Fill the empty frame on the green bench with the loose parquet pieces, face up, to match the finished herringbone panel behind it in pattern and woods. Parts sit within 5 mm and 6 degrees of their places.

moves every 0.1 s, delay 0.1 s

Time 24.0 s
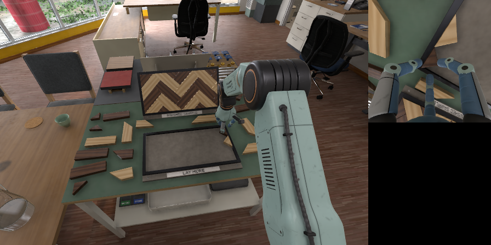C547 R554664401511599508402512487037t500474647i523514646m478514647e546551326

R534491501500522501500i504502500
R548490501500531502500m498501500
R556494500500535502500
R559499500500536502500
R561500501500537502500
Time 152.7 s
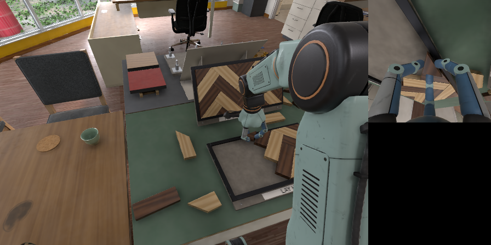C547 R570638364522597495568488572026t500479647i518510647m481511646e549526297

R503502501
R503502501t500504498i495498499m504498499
hold
R500500501
Ri494496497
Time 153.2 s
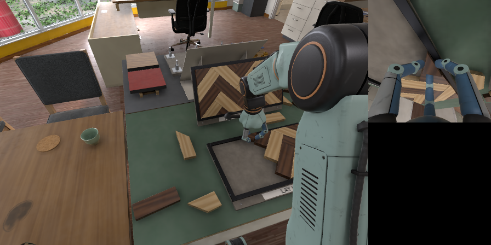C547 R571640364522597495568488572026t500480646i518510647m481511647e550526298

hold
Rt500503499i496497498m503499499
Rt500501500i499499500m501500500
Rt500499500i501501500m499501500
Rt500497500i503502500m497502500
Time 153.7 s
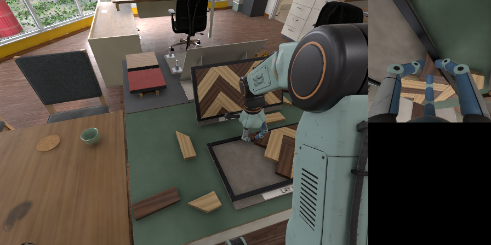C547 R571640364522597495568488572027t500479647i518511647m480511647e550526299

Rt500496500i504502500m496502500
Rt500496500i503502500
Ri503502500m499501500
hold
R500499500
R500497500i500500499
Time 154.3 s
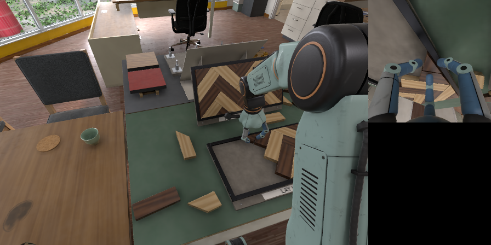C547 R571640364522597495568488572036t500474646i522513647m477513647e550526299

R500494500
R500489500
R500485500
R500486499
R500489500
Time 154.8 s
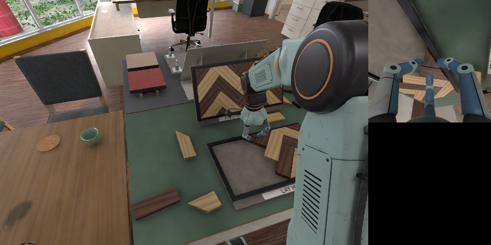C547 R571635364522597496568487572037t500474646i523513646m477513647e549525296

hold
R501499500
hold
R500500500
hold
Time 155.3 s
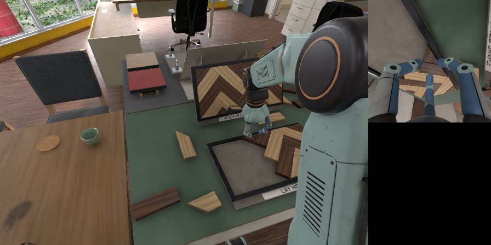C547 R571632364522597495568488572037t500474646i523513646m477513647e549524295

B500498500
B500496500
B501492500
B501489500
B501486500
B501483499
